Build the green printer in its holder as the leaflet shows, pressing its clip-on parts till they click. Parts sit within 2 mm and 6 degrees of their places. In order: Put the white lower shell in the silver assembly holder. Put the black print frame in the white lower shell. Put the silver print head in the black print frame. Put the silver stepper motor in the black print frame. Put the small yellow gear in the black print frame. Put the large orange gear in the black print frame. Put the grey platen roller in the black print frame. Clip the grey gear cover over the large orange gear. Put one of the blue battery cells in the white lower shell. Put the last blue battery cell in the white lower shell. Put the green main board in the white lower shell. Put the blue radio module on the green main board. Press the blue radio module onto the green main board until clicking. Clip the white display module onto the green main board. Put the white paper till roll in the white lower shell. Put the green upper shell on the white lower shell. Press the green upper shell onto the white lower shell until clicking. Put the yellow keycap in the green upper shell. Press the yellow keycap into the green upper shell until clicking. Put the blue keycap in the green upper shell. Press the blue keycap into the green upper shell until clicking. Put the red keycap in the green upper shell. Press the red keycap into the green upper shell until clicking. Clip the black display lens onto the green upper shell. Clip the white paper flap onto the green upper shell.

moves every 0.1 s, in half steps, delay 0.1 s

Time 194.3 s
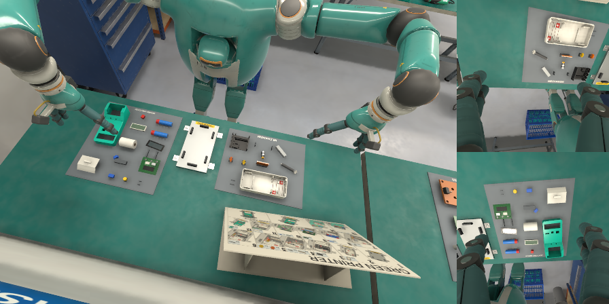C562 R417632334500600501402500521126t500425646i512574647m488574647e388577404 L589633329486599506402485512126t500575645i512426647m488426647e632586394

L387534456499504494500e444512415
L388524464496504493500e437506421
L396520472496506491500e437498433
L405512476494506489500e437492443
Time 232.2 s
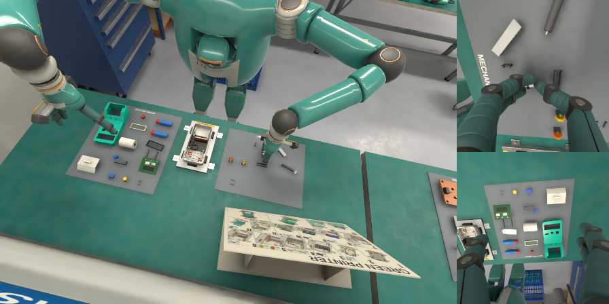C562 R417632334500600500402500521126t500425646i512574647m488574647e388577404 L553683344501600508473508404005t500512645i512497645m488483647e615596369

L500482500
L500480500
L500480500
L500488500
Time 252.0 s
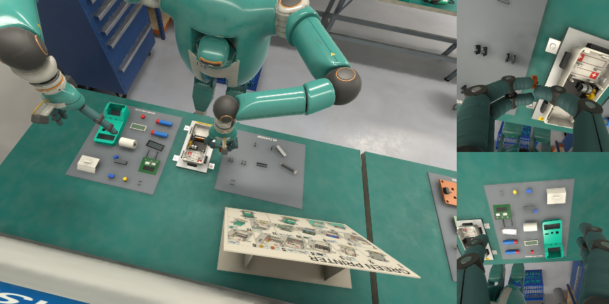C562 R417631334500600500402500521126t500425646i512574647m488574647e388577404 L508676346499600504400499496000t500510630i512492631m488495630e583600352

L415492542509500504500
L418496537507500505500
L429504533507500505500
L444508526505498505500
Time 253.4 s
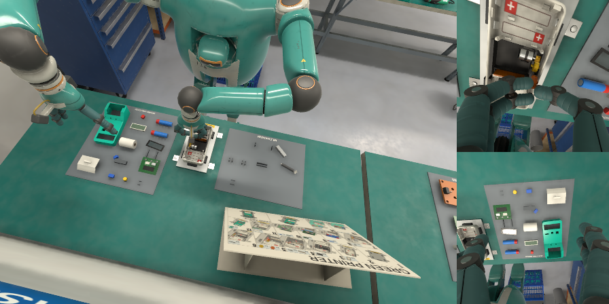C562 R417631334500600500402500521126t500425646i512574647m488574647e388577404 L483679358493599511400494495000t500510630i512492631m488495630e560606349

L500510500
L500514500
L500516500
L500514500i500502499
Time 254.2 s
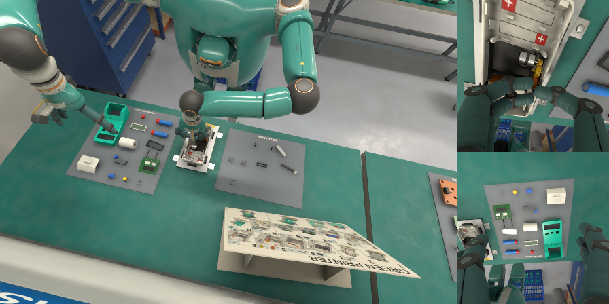C562 R417631334500600500402500521126t500425646i512574647m488574647e388577404 L483683358493599512400493495000t500510630i512492631m488495630e560609349

Lt500504500i500494500m500493501
Lm500494501
hold
hold
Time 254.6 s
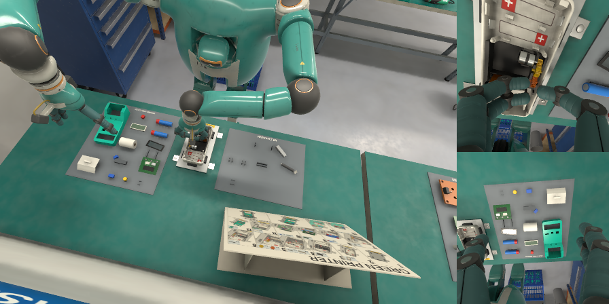C562 R417631334500600500402500521126t500425646i512574647m488574647e388577404 L483683358493599512400493495009t500514630i512487631m488488630e560609349

Lm500499500
hold
L500496500
L500492500
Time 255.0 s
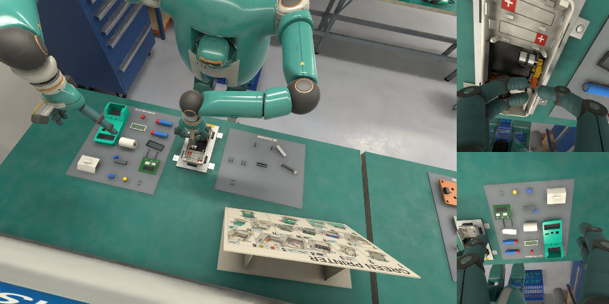C562 R417631334500600500402500521126t500425646i512574647m488574647e388577404 L483683358493599512400493495012t500515630i512486631m488486631e560609349

L500486500
L500480500
L500476500
L500476500
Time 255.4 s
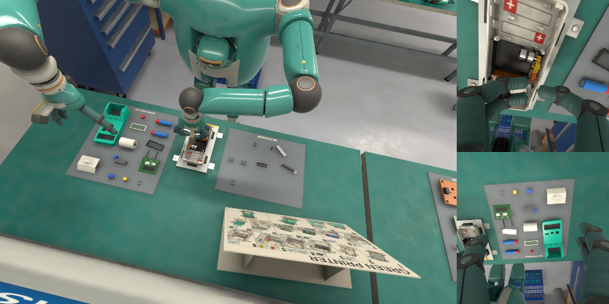C562 R417631334500600500402500521126t500425646i512574647m488574647e388577404 L483679358493599511400493495012t500515630i512486631m488486631e560607349

L500484500
hold
hold
hold
L500494500
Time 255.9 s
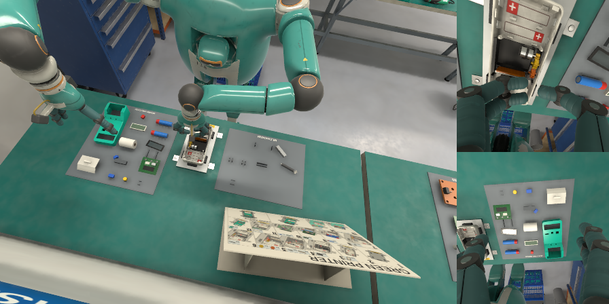C562 R417631334500600500402500521126t500425646i512574647m488574647e388577404 L483676358493599512400493495012t500515630i512486631m488486631e560605349

L500488500
L500490500
hold
hold
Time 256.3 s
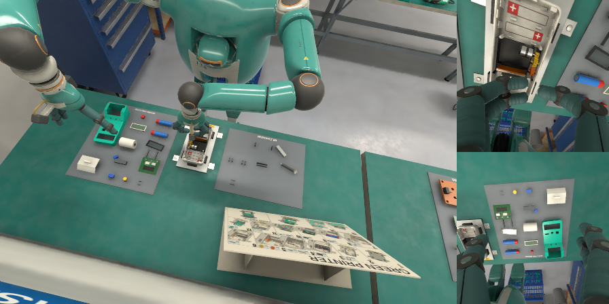C562 R417631334500600500402500521126t500425646i512574647m488574647e388577404 L483674358493599512400493495012t500515630i512486631m488486631e561604349

Lm500499500
Lt500507506i500493506m500493506
Lt500525516i500475515m500475516
Lt500543517i500459516m500459517
Lt500548509i500453509m500453509
Lt500534501
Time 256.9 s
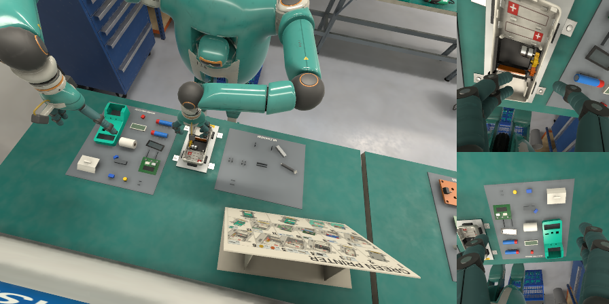C562 R417631334500600500402500521126t500425646i512574647m488574647e388577404 L483674358493599512400493495075t500547648i512455648m488455648e561604349

Lt500520497i500479498m500479498
Lm500490498
hold
L502500500500496500500t500497499i500503499m500503499
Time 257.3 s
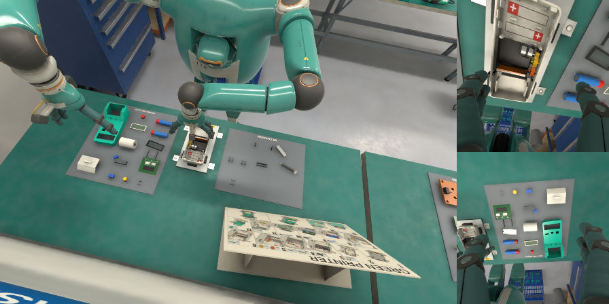C562 R417631334500600500402500521126t500425646i512574647m488574647e388577404 L483674358493599512400493495126t500574646i512427647m488427647e561604349

L521498494502484498500t500488500i500512500m500511500e520488500
L545498489501468494500m500512500
L568494482500450492500t500490500i500511500m500511500
L585492479500436492500t500493499i500510499m500511499
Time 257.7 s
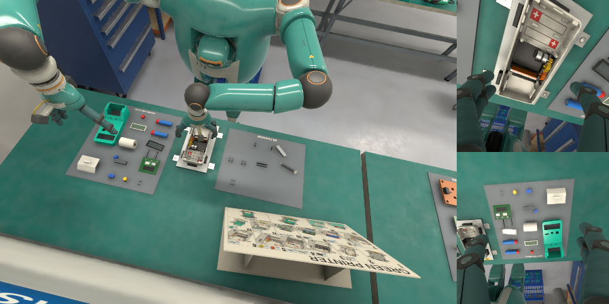C562 R417632334500600500402500521126t500425646i512574647m488574647e388577404 L489674356494599511403496478108t500563646i512438647m488438647e565602349

L595492477502430491500t500494500i500510500m500511500
L597492476502428489500t500495500i500511500m500512500
L597494474500426490500t500494500i500512500m500512500
L599496474500424490500t500492500i500511500m500512500
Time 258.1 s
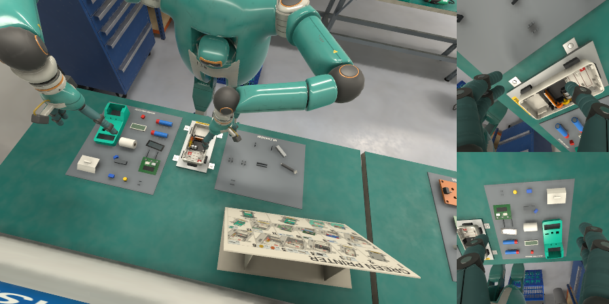C562 R417631334500600500402500521126t500425646i512574647m488574647e388577404 L510672351495600508428502431088t500556646i512450647m488452647e584599352

L599500476500426492500t500492500i500511500m500511500e579480537
L599504476500426492500t500491500i500505500m500505500e575480540
L599506474498426492500t500491500i500505500m500504500e570486543
L599508476498426492500t500491500i500504500e566490546
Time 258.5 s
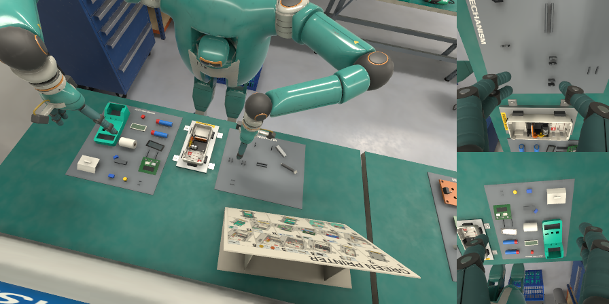C562 R417632334500600500402500521126t500425646i512574647m488574647e388577404 L533673345497600505478505403067t500546646i512461647m488462647e602595360

L599510474496424493500t500501500i500501500m500501500e559486547
L597516476497424495500t500498499i500505499m500504499e552492547
L597516474497426495500t500496500i500501500m500501500
L595520477497428495500t500497500i500502500m500501500
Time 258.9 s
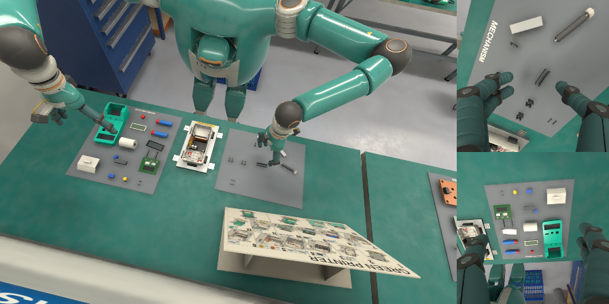C562 R417631334500600500402500521126t500425646i512574647m488574647e388577404 L555675339500600502536502407060t500542646i512465646m488465646e616592371

L587516476497434496500t500494500i500504500m500504500
L576514481498442498500t500498500i500499500m500499500
L558512486498456498500
L541508490497470496500
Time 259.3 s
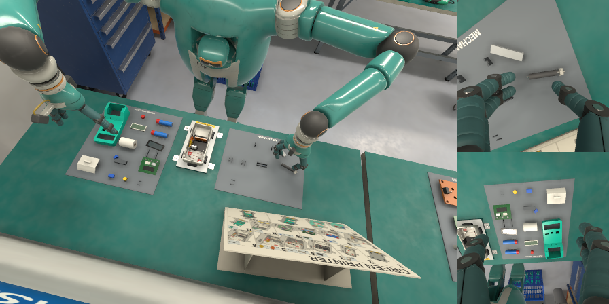C562 R417631334500600500402500521126t500425646i512574647m488574647e388577404 L573679335501600500575499434053t500537646i512466647m488466646e624592379

L521504494498484498500i500499500m500499500
L506502499
hold
L498500500500500500500
hold
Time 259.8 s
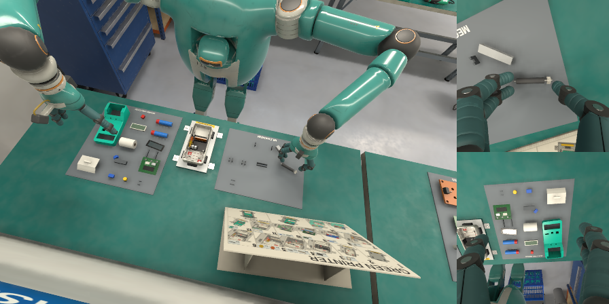C562 R417631334500600500402500521126t500425646i512574647m488574647e388577404 L577680334502600499581498442055t500537646i512465647m488465646e626592382

L500502500
L500512498
L497524496500502498500
L497524496
L500518500t500496500i500504500m500504500
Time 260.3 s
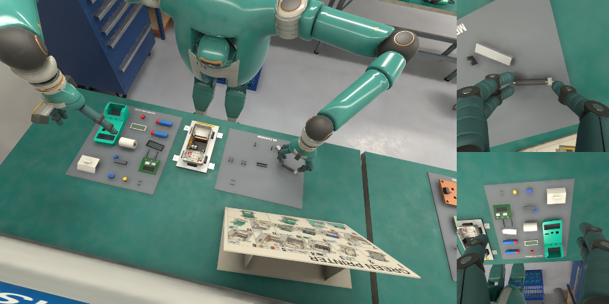C562 R417631334500600500402500521126t500425646i512574647m488574647e388577404 L577682333502600499581497441055t500537646i512465647m488465646e625593381

Lt500488500i500512500m500512500
L500502500t500488500
Lt500498499i500500499m500502499
Lt500498498i500497499m500503498
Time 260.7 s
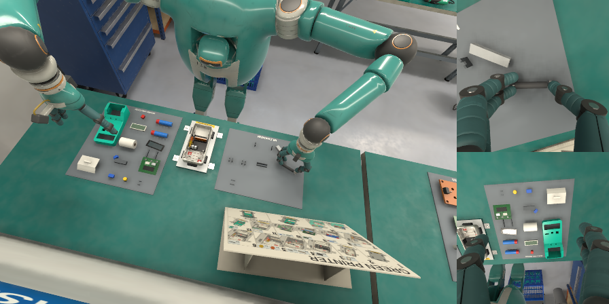C562 R417631334500600500402500521126t500425646i512574647m488574647e388577404 L577684333503600499581497441043t500531646i512473647m488468647e625594380

Li500497499
hold
L500498500
L500496500
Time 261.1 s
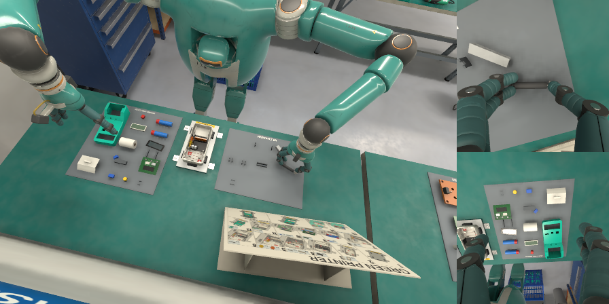C562 R417632334500600500402500521126t500425646i512574647m488574647e388577404 L577685333503600499581497441045t500531645i512471646m488467646e625594380

L500492500
L500488500
L500484500
L500482500
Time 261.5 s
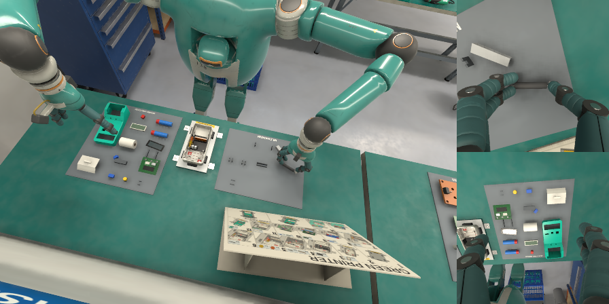C562 R417631334500600500402500521126t500425646i512574647m488574647e388577404 L577683333503600499581497441045t500531645i512471645m488467646e625593380

L500480500
L500480500
L500488500
hold
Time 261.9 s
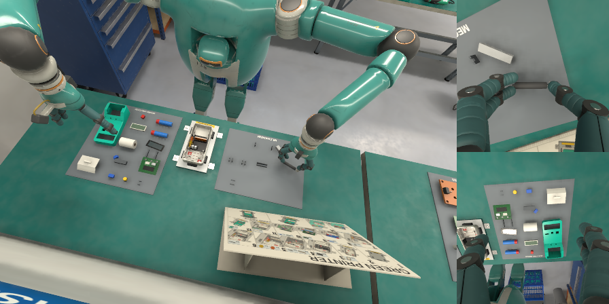C562 R417631334500600500402500521126t500425646i512574647m488574647e388577404 L577679333503600499581497441045t500531645i512471645m488467646e625592382

hold
L480494504500518500500
L457488511502540500500
L438484517502556500500e478496474
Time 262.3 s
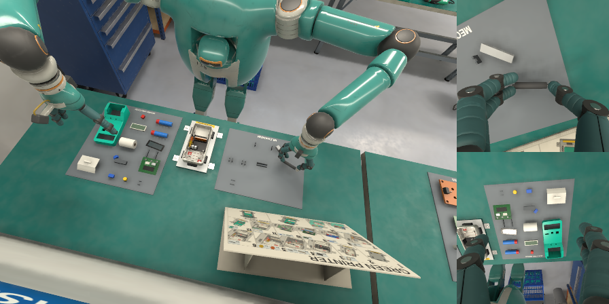C562 R417631334500600500402500521126t500425646i512574647m488574647e388577404 L575678334503600499578497437045t500531645i512471645m488467646e625592381

L427484521502568502500e473496469
L423484522502572502500e469500466
L423488522502572500500e468506464
L420488520500574502500e459502461
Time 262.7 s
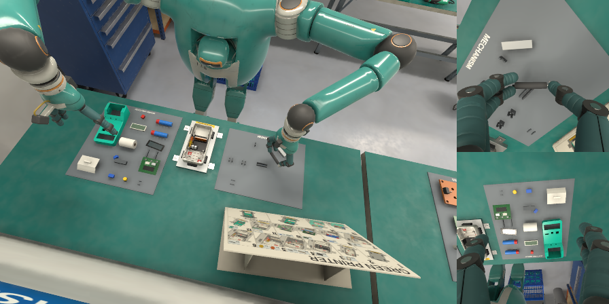C562 R417632334500600500402500521126t500425646i512574647m488574647e388577404 L560674338502600500539499408045t500531645i512471645m488467646e619592375

L421494524502574502500
L420488520500572502500
L421494522500572502500
L421494522500572502500
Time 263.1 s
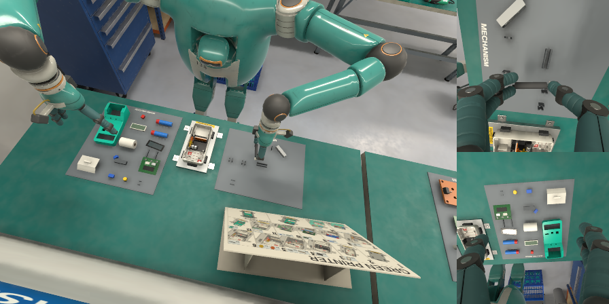C562 R417631334500600500402500521126t500425646i512574647m488574647e388577404 L542672343501600500483500401045t500531645i512471645m488467646e610593366

L421498522500574502500e439504461
L421500522500574502500
L421502522500572502500
L418500521498572502500
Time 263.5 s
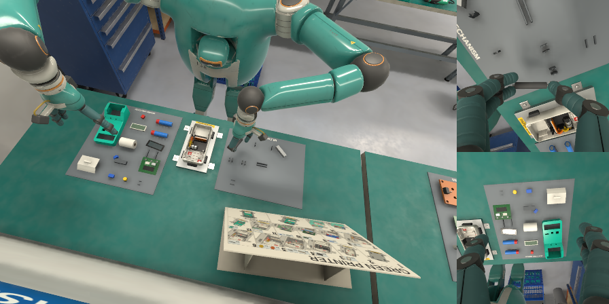C562 R417632334500600500402500521126t500425646i512574647m488574647e388577404 L525672348500600500433500426045t500531645i512471645m488467646e596594357

L421502522498572502500
L421502522498574502500
L420502520498574502500e421504481
L424504519498570502500
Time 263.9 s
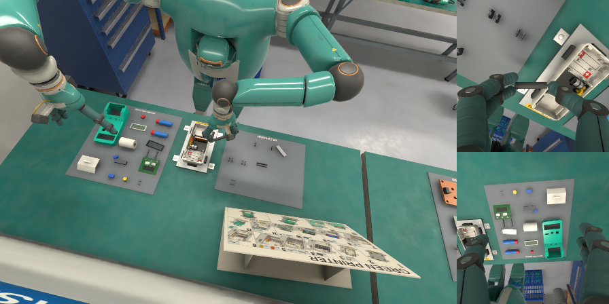C562 R417631334500600500402500521126t500425646i512574647m488574647e388577404 L506672353499600500404499474045t500531645i512471645m488467646e580597351

L433506520500562502500
L452512514500546502500
L471516508498528502500
L488512502498512500500
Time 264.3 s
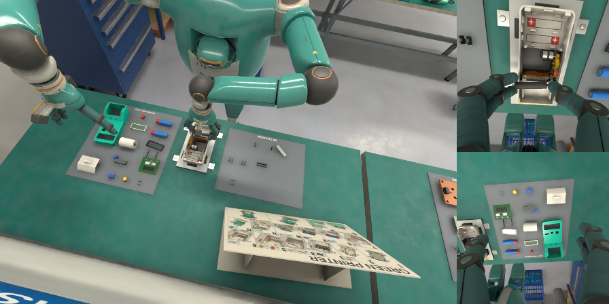C562 R417631334500600500402500521126t500425646i512574647m488574647e388577404 L492673357498600501402498519045t500531645i512471645m488467646e566599349

L498504500
L500500500500500500500
hold
L500500500
L500502500
hold
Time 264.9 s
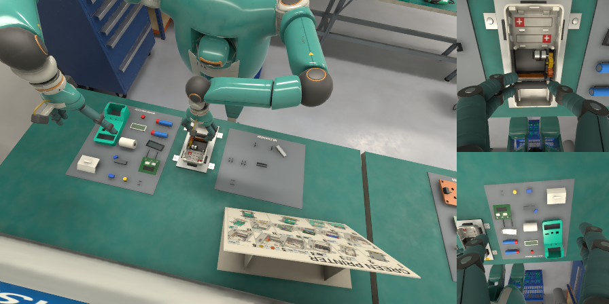C562 R417631334500600500402500521126t500425646i512574647m488574647e388577404 L490675357498600500403498525045t500531645i512471645m488467646e564600349

L500504498
L500506498
L500510500
L500514500
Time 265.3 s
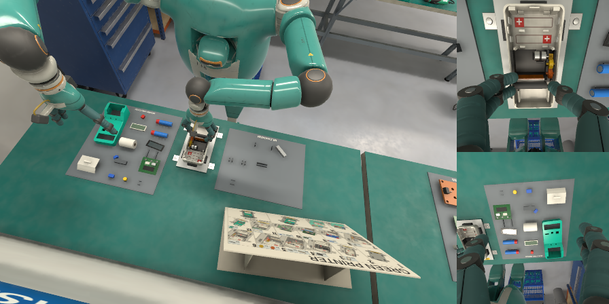C562 R417631334500600500402500521126t500425646i512574647m488574647e388577404 L490676357498600500403498525045t500531645i512471645m488467646e564601349

L502514500
L502512500m500504500
L500508500t500499500i500499501m500503500
Lt500501501i500498501m500501501
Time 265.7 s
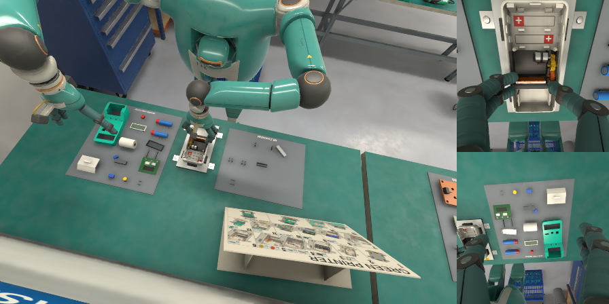C562 R417631334500600500402500521126t500425646i512574647m488574647e388577404 L490678357498600500403498525045t500531645i512471645m488467646e564602349

L500502500500500500500t500502501i500497501m500500501
L500498500t500502501
L500490502t500502500i500498500
L500482500
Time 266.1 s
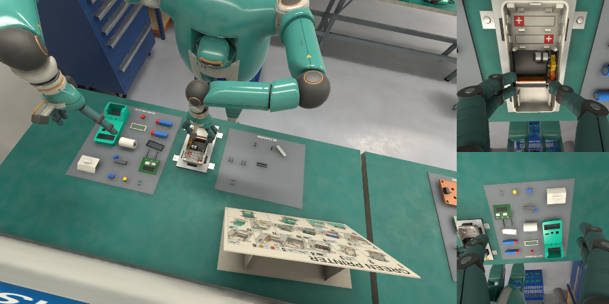C562 R417632334500600500402500521126t500425646i512574647m488574647e388577404 L490678357499600500403499525048t500533646i512469647m488467647e563602349

L500474500
L500474500
L498482500
hold
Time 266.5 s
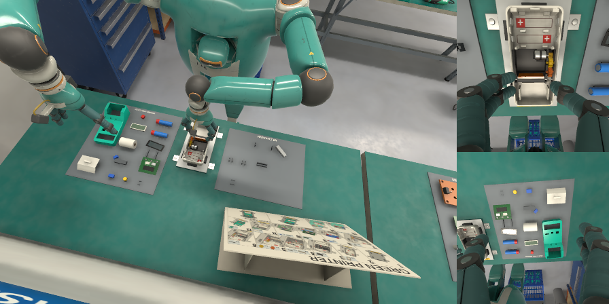C562 R417631334500600500402500521126t500425646i512574647m488574647e388577404 L490673357498600500403499525050t500534645i512468646m488467647e564599349

L500500500
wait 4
L502502500
hold
hold
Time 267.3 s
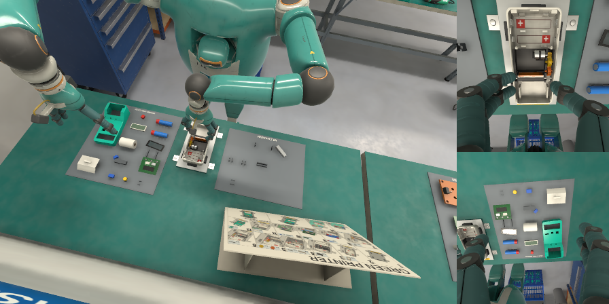C562 R417631334500600500402500521126t500425646i512574647m488574647e388577404 L490673357498600500403499525050t500534645i512468646m488467647e564599349

hold
L520498500500494500500t500492500i500508500m500509500
L544498497500486500500t500488500i500512500m500512500
L570496494500478500500t500488500i500512500m500512500
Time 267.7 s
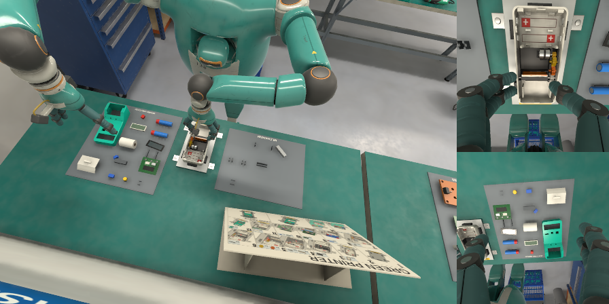C562 R417632334500600500402500521126t500425646i512574647m488574647e388577404 L494672357498600500402499521042t500530646i512471647m488471647e566599349

L590494492502474498500t500488500i500512500m500512500e583482516
L606494491502470498500t500497499i500502499m500503499e601478526
L613496491500466500500t500497500i500502500m500503500e612482538
L619500492502464500500t500498500i500501500m500502500
